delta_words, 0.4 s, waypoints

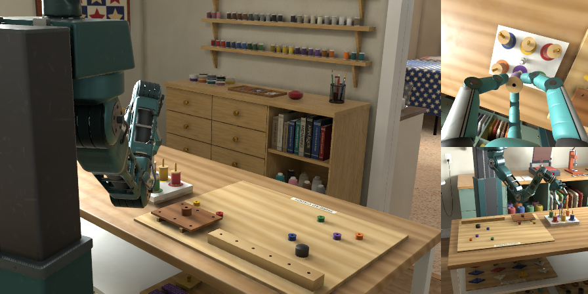R -225 435 1448, -1 95 31, 49 27 -83, 26, tips 0 -21 151, 18 11 152, -19 11 152. Base. Camera 1404, 1 27 96, 100 -2 0

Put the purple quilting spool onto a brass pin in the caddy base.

R down 26 close 14t500508497i487493493m514494494 B501500500
